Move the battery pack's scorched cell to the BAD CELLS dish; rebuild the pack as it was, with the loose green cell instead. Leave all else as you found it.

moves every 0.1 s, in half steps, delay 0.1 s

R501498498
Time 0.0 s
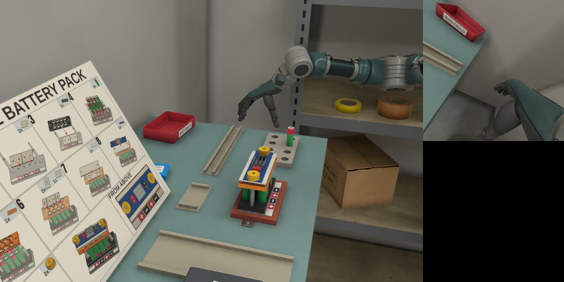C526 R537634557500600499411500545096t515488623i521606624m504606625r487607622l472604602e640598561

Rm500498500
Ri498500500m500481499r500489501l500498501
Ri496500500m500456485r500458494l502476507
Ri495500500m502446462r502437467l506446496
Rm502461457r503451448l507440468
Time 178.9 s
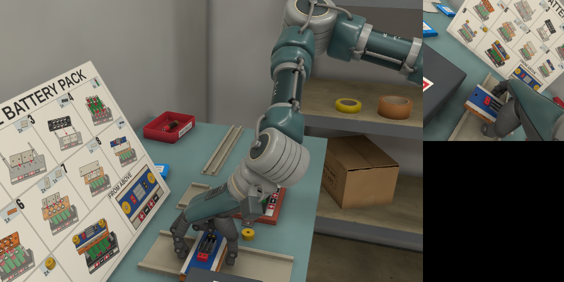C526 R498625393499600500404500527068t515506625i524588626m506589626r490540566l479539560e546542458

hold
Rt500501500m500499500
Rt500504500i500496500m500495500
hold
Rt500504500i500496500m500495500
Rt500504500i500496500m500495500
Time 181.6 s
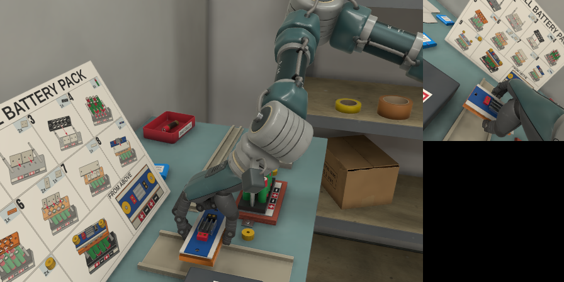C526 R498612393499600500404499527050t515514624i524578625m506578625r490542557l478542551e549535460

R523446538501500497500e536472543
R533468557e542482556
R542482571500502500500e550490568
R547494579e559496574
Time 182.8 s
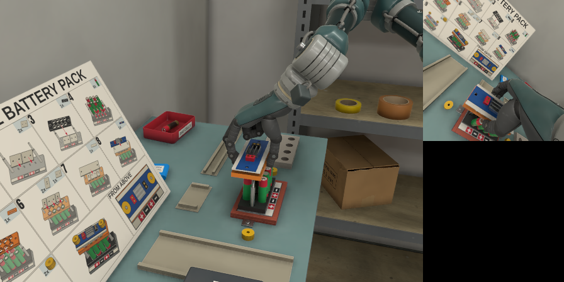C526 R521600434500600500404500529050t515514624i524578625m506578625r490542556l478542551e587532497

R514512517
R504508502
hold
hold
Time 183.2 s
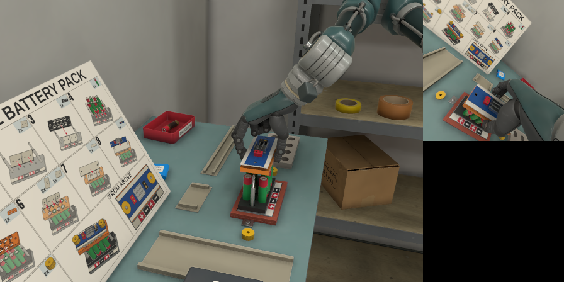C526 R524602441500600500404500529050t515514624i524578625m506578625r490542556l478542551e594534501

hold
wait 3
R498502497
R497506495
R498510497
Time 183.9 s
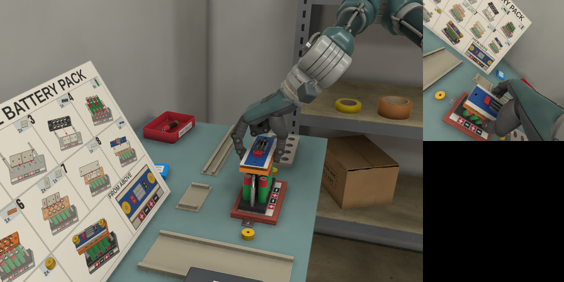C526 R524602441500600500404500529050t515514624i524578625m506578625r490542556l478542551e594534501

R499510496
R502510496
R502508496
hold
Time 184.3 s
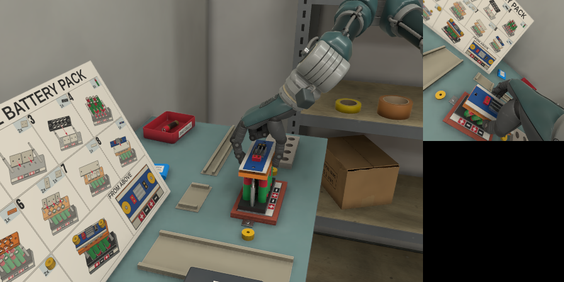C526 R524605440500600500404500529050t515514624i524578625m506578625r490542556l478542551e592535500

hold
R501498497
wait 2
R501504497
R501510497
R501514497
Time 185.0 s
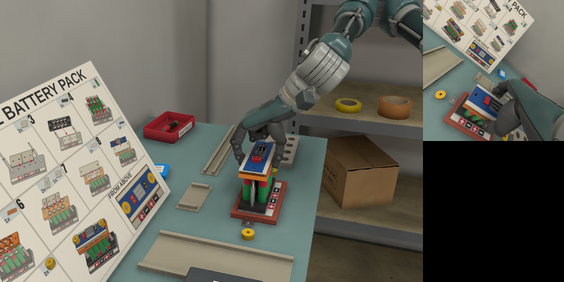C526 R524606440500600500404500529050t515514624i524578625m506578625r490542556l478542551e592536501

R501514497
R502514496
R501514497
R501514497
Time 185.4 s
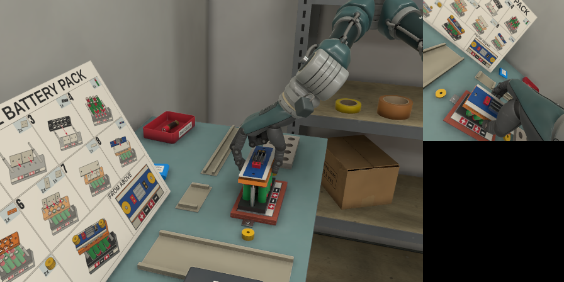C526 R524609440500600500404500529050t515514624i524578625m506578625r490542556l478542551e591537501

R502512499
R502508499
hold
R502500496
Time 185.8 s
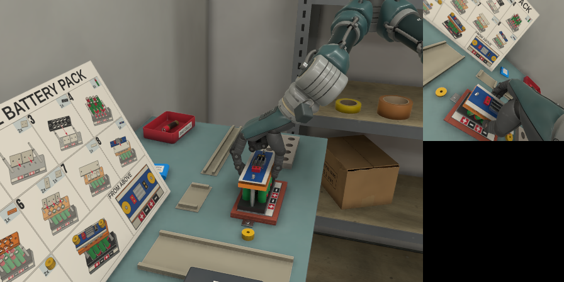C526 R524611440500600500404500529050t515514624i524578625m506578625r490542556l478542551e590539501

hold
hold
R501500497500496500500t500512499i499494499m500494499
Rt501500500i500499500m500499500
Rt500499500i500501500m500501500
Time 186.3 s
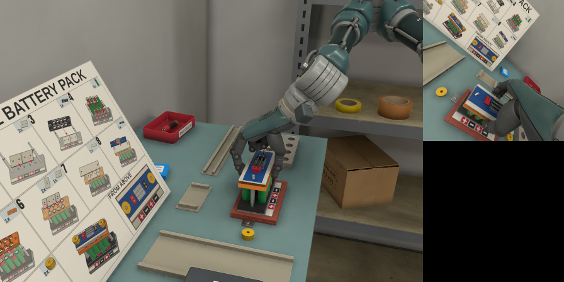C526 R524611440500600500404500528050t515513624i523578625m506578625r490542556l478542551e591539501

R501500497500504500500t500499500i500502500m500502500
Rt500499500i500502500m500502500
Rt500498500i500503500m500503500
R502490499t500492500i500508500m500508500r500500503l500499503
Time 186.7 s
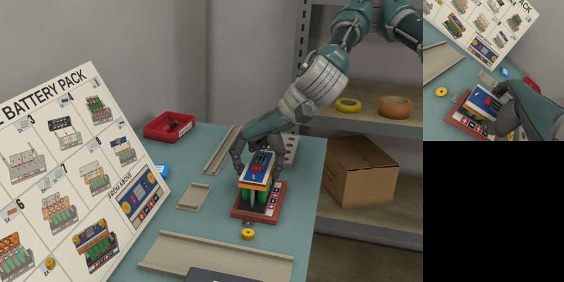C526 R524611440500600500404500529055t515511624i523580625m506580625r490542556l478542551e590539501

R503478498t500491500i500510500m500510500r500499504
R502460496t500494500r500497504l501498506e513476498
R501450497r500499505l500499504e517470496
R501452497r500500504l500500503
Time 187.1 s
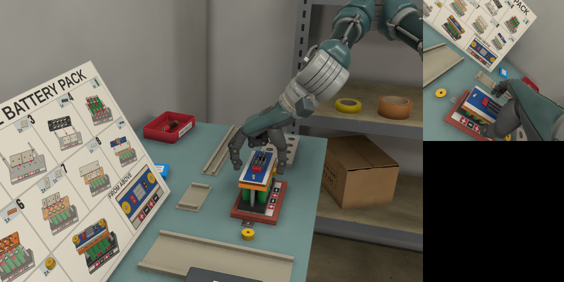C526 R524606440500600500404500529074t515502624i523591625m506591625r490540561l478540555e592535501

R501466497r500501503l500500502
R501482497r500500502
Rr500500502l501500501
Rl501500501
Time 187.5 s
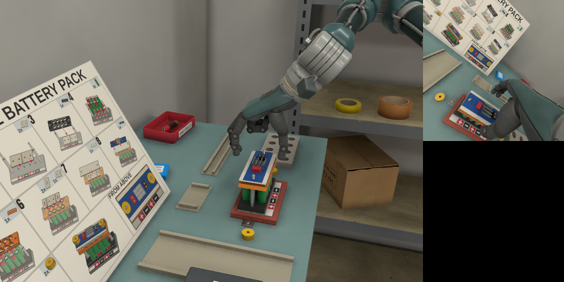C526 R524600440500600500404500529074t515502624i523591625m506591625r490541565l478540558e594533500

Rr500500501
Rl500499501
Ri500501500
Rt500497500i498505500m499487497
Rt500492500i495510500m499465482
Rt500488499i493512499m500459463
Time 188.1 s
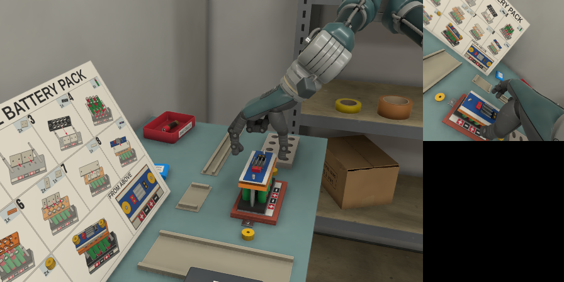C526 R524600440500600500404500529074t515500624i522595626m506582623r490540566l478539560e594533500

Rt500490499i494508498m501470455
Rt500494499
hold
hold
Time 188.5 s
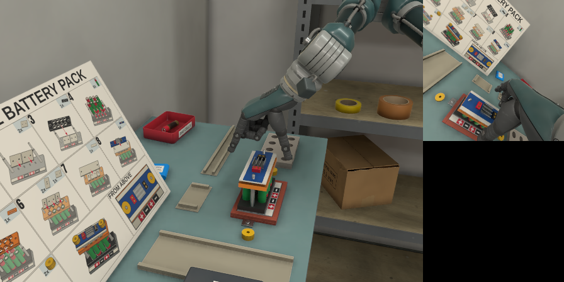C526 R524600440500600500404500529071t515488623i515604624m506544576r490540566l478539560e594533500

Rm500500499
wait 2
R500498493501486502500t500507502i500497501
R498498487500468500500t500513501i500492501
R497498478500442500500t500515501i500488501
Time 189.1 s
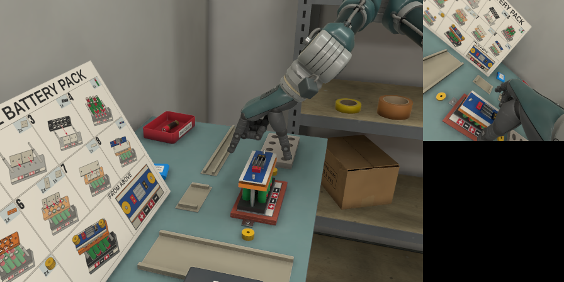C526 R523600440500600500403500523066t515492624i515602625m506543574r490540566l478539560e594533501

R497498471500420500500t500511500i500491500e533518517
R498498468500410500500t500510500i500495499
R495498467500410500500t500512500i500493499
R493498468500412500500t500512500i500491500
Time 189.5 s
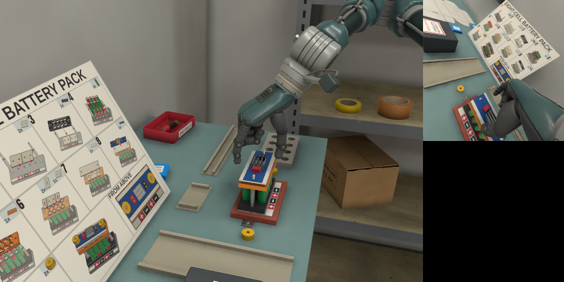C526 R523600435500600500405500470044t515508625i515590626m506543574r490540566l478539560e599536503

R493498468500412500500t500510500i500490500
R495498467499412498500t500508500i500489500e463562503
R496498464499404498500t500502500i500490500e445574496
R496500464499396498500t500502500i500494500e427560481
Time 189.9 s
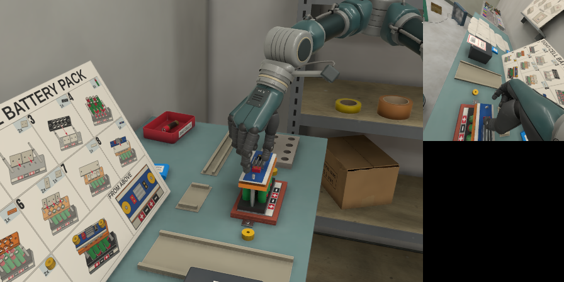C526 R521599428501600501447501415024t515520625i515574626m506543574r490540566l478539560e592547503

R493496461498392501500t500501499i500497499e415538465
R494496458498392501500t501510498i501490498m500500498r500500499l501500499e406526452
R495496460500392500500t500502499i500496499m500500499r500499500l501500500e405520443
R493498461500392500500t500508499i500491499m500500498r500500499l500501499e400516429
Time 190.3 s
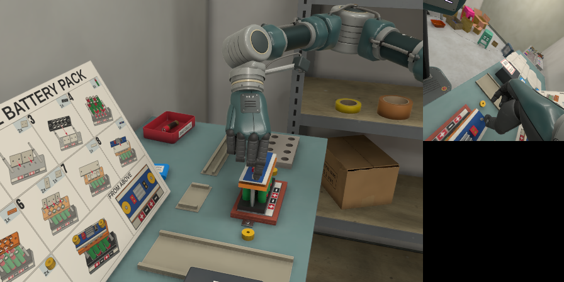C526 R520599420500600500519500402014t516526623i516566624m506543573r490540565l479539559e574552495

R493498461500392500500t499496501i499505501m500500501r500500501l500500501e404512420
R495498463500394500500e411498413
R496502464502400499500t500495501e421492410
R496510469502410499500e436496418
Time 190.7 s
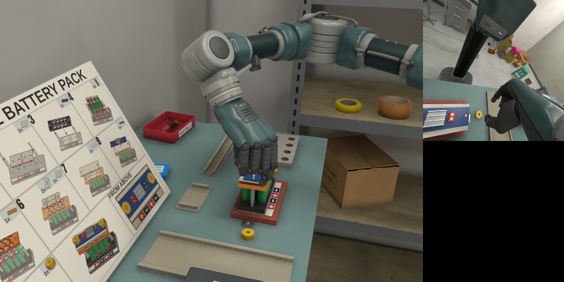C526 R518599413500600500580500440019t515523624i515571625m506543574r490540566l479539560e556553478

R496534476502432499500e454514437
R499556484500456500500e471526459
R500576493500480500500e485540481
R502578499e493542493
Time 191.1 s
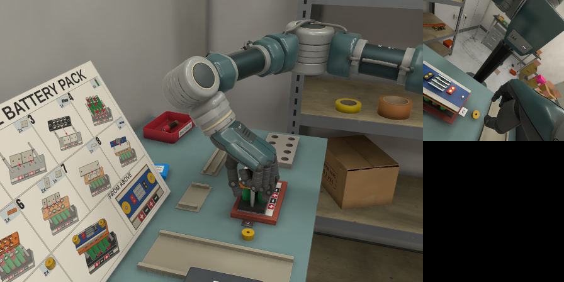C526 R518607410500600500596500471020t515522624i515571625m506543574r490540566l479539560e550555470

R502564499e497532499
R501544497501500502500
R502520496
R502506496
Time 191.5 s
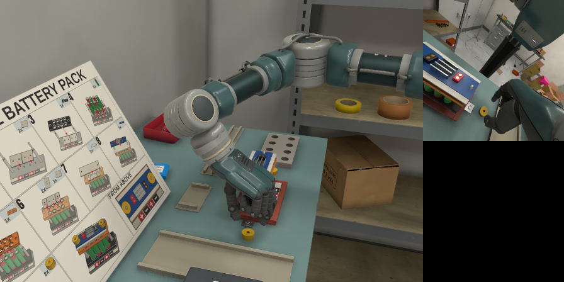C526 R517618410500600500596500471020t515522624i515571625m506543574r490540566l479539560e549562469

hold
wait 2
R500506500
R498516501
R498526501
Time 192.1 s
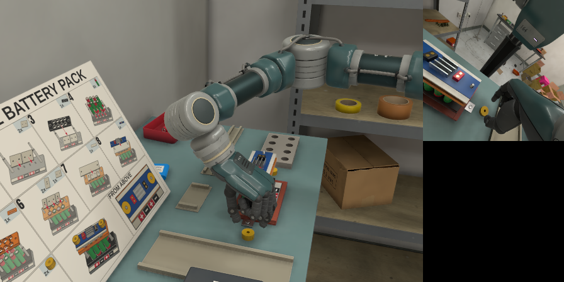C526 R517620410500600500596500471020t515522624i515571625m506543574r490540566l479539560e549563469

R497530499
R499528498
R502522499
hold
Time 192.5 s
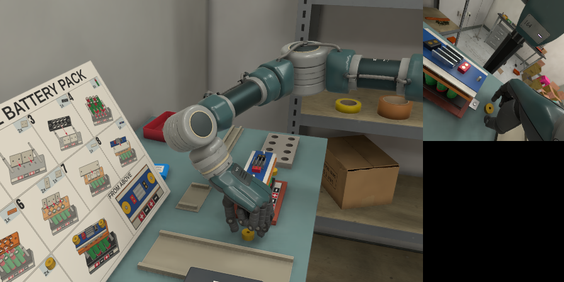C526 R517625410500600500596500471020t515522624i515571625m506543574r490540566l479539560e549566468

hold
hold
Rt500504500i500497500
R501500497t500506500i500495500
Rt500506500i500495500
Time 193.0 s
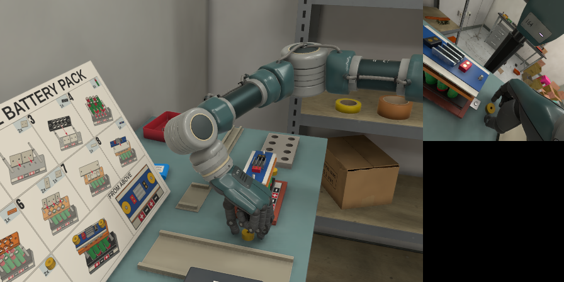C526 R517626410500600500596500471018t515524625i515570625m506543574r490540566l479539560e549566468

Rt500505500i500495500
Rt500504500i500495500
Rt500504500i500495500
Rt500501500i500498500
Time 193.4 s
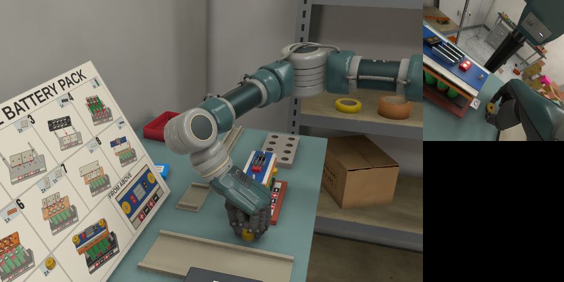C526 R517626410500600500596500471009t515530625i515564626m506543574r490540566l479539560e549566468

Rt500506498i501494498m500500499r500500499l500500499
Rt501511496i502489496m500500497r500500497l500500497
Rt501514495i502486495l501500497
R501498497m500500497r500500497l501501497
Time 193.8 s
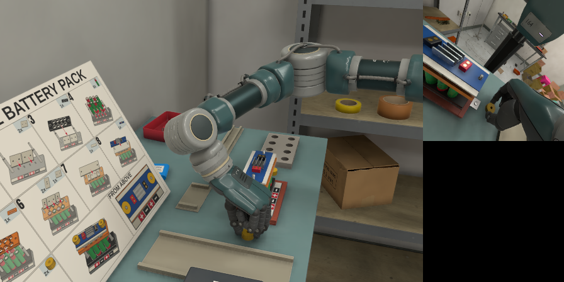C526 R517626410500600500596500471008t515531624i516562625m506544572r490540564l479539558e549566468

R501488497t501514496m500500497r500500497l501501497
R502474496m500500497r500500497
R503450498m500500497r500500497l500500498
R502428499
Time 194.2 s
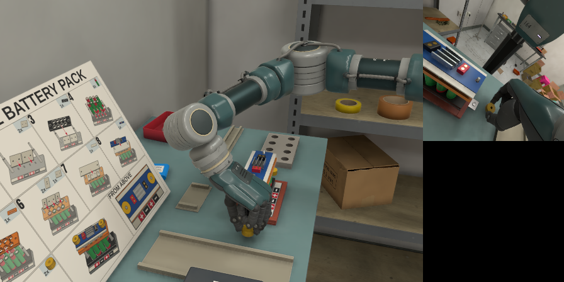C526 R517621410500600500596500471007t515531624i515562625m507544568r490540560l479540554e549564469

R502406499m500500497r500501497l500500498
R503400501500496500500e502438499
R504416514500476500500m500500497r500501498l500501498e500432493
R505442530502452499500e503420486
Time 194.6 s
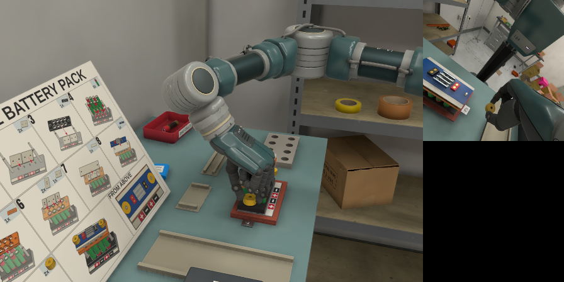C526 R517603412499600500597501477007t515531624i515562625m507544565r490541558l479540552e550553469

R509470547502426499500m500501498r499501499l500501499e507410481
R511488560502410499500e512408482
R513498563501406497500e517424489
R512502554501416497500r500501499l500501499e518454502
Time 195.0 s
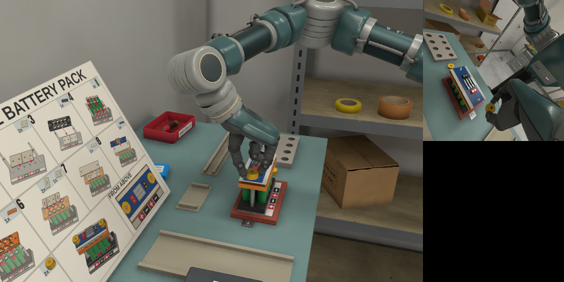C526 R519599421499600500597501526008t515531624i515562625m507545563r490542557l478541551e551539466

R509508535502444499500
R504512517500472500500
R499510503500490500500
R501504497
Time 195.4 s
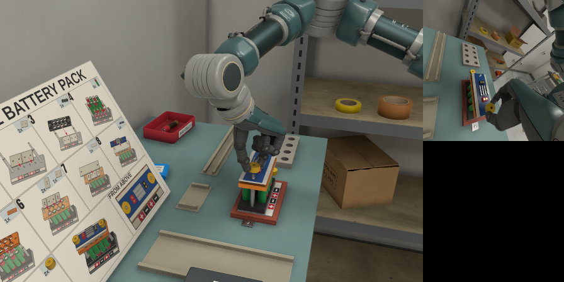C526 R520601428500600500582500557008t515531624i515562625m507545563r490543556l478542550e554534468

hold
hold
hold
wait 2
R501504497
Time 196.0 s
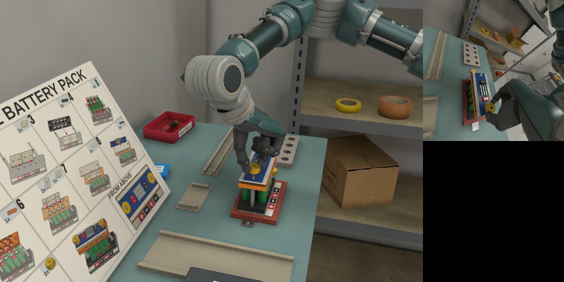C526 R520601428500600500582500558008t515531624i515562625m507545563r490543556l478542550e554534468

R501508497
R501510497
R502510496
R503510498
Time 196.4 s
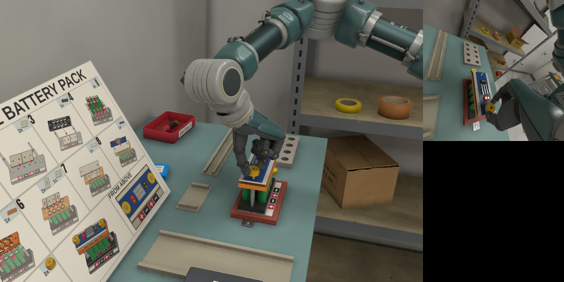C526 R520603428500600500582500558008t515531624i515562625m507545563r490543556l478542550e553535468

R503508498
R502504499
hold
hold
R501502497500522500500
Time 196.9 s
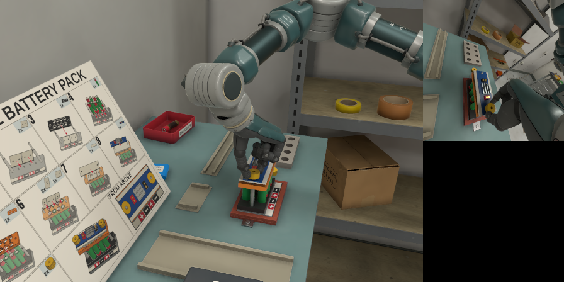C526 R520604428500600500582500558008t515531624i515562625m507545563r490543556l478542550e553536468

R501502497500550500500e502506506
R502502499500582500500
R502504499501606502500e517512532
R502504499500618500500e528510546
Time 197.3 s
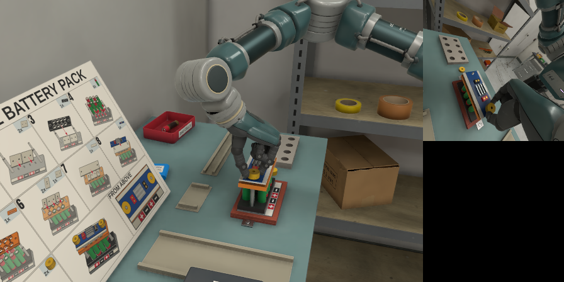C526 R520604428500600500598500521008t515531624i515562625m507545563r490543556l478542550e554537469

R502504499498620501500
R502504499498622501500e553504566
R503504498501622502500e565510572
R503504498501622502500
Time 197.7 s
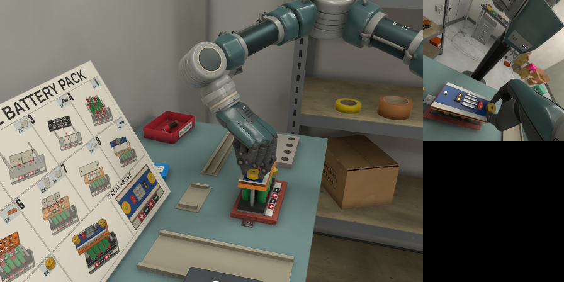C526 R520604428500600501575501433008t514531624i515562625m507545563r490543556l478542550e565538484

R502504499498620501500
R502504499498622501500e589490561
R502506499500620500500e588488552
R503504498501616502500
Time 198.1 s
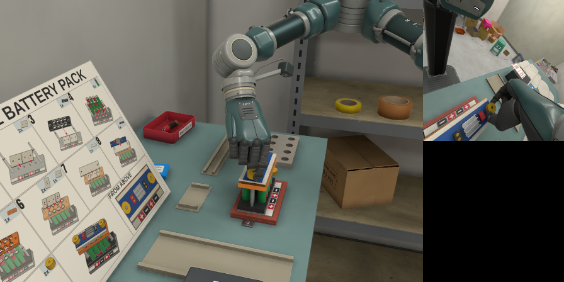C526 R520604428500600500511500401008t514531624i515563625m507545563r490543556l478542550e577538494

R503504498499608503500
R502504496499590503500t504512497r500501500e548438497
R502504496498566501500
R502504496500552500500e512428468
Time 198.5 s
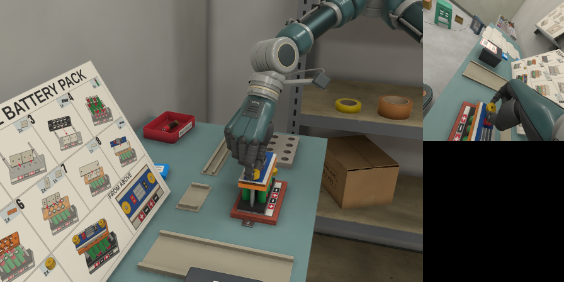C526 R520604428500600500442500419008t515531624i515563625m507545563r490543556l478542550e592526496

R502504496500546500500
R503504498503546501500e497408437
R503504498503544501500e495428446
R503504498503542501500e496456464
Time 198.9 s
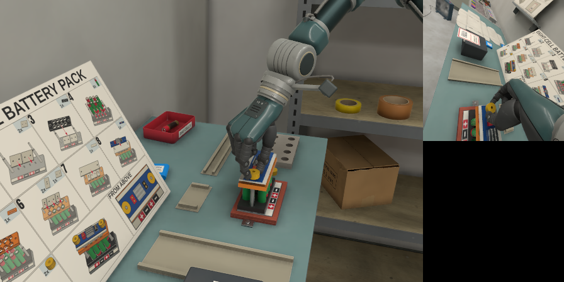C526 R520604428500600500421500438008t515531624i515562625m507545563r490543556l478542550e592514489

R503504498500542500500e497488488
R503504498500542500500e497512509
R503504498500542500500e495532525
R503504498501540502500e492540527
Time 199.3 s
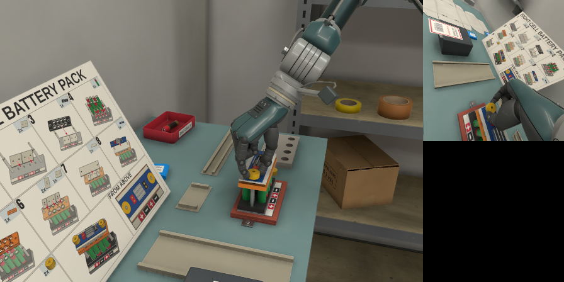C526 R520604428500600500407500463008t515531624i515562625m507545563r490543556l478542550e591509485

R502504496501556502500e478550524
R502502496500584500500e453544505
R501502497500608500500e427530477
R501502497501618502500
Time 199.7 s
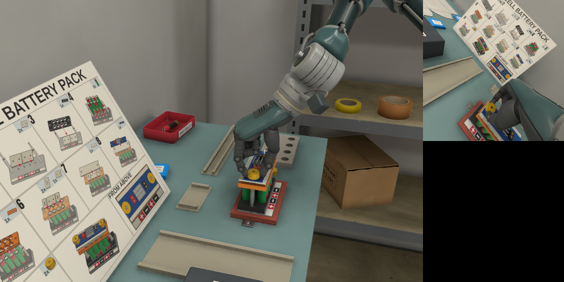C526 R520604428500600499400500509008t516531624i515562625m507545563r490543556l478542550e587517489

R501502497501620502500e410488418
R501502497503620501500
R501500497503610501500
R501502497503588501500e449502441
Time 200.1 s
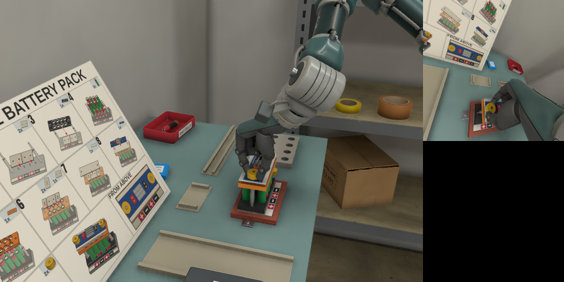C526 R520605428500600500439500579008t515531624i515562625m507545563r490543556l478542550e570516475

R502500496500560500500
R502500496500530500500
hold
hold
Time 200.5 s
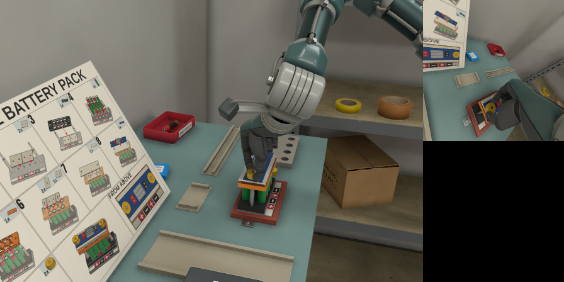C526 R520605428500600499470500596008t515531624i515562625m507545563r490543556l478542550e563517467

R501502497502496499500t502511497i502490497
R501502497502494499500t501504499i501496499
R501500497t500499500i500501500
R501496497500494500500
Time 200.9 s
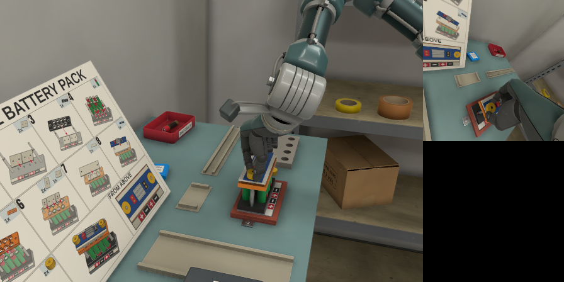C526 R520605428500600500468500595009t516531624i516563625m507545563r490543556l478542550e563517467

R501488497500476500500t500498500i500501500
R502480499500452500500t500498500i500502500
R503484498500420500500t500494500i500505500m500500501r500499501l500500501e552492557
R503492498500396500500t500494500i500505500m500499505r500498503l500498504e568504577
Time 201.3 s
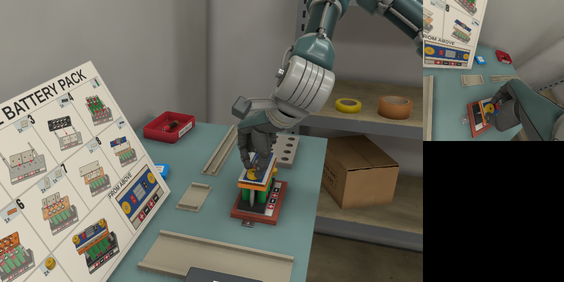C526 R520602428500600500440500580014t515527624i515567625m507545563r490543556l478542551e569515473

R503498498500384500500i500504500m500498507r500497505l501497504e580522591
R502500499500382500500m500499507r500499506l501499503
R501500497500388500500m499500506l500500502e586540582
R501502497500396500500i500501500r500501503l500500502e575526558
